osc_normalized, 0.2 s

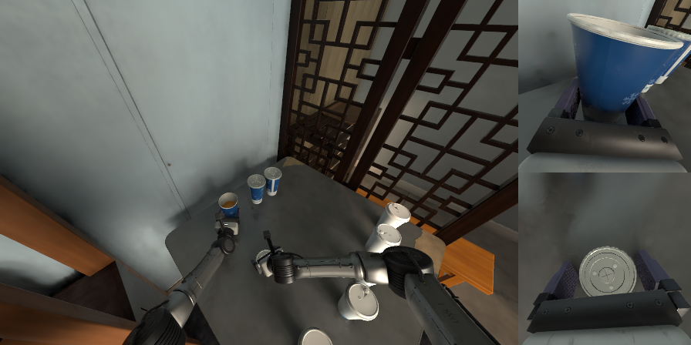R 506 -119 781, 56 18 -81, 30 -95 0, 94. L 733 -10 824, 95 -30 -5, -30 -96 0, 69. Base. Camera 240 -21 1522, 71 -19 -68, -26 -97 0

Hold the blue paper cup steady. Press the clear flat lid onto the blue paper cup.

[0.000, 0.000, 0.000, -0.003, 0.001, -0.003, -0.15, 0.000, 0.000, 0.000, 0.000, 0.000, 0.000, -0.43, 0.000, 0.000, 0.000]
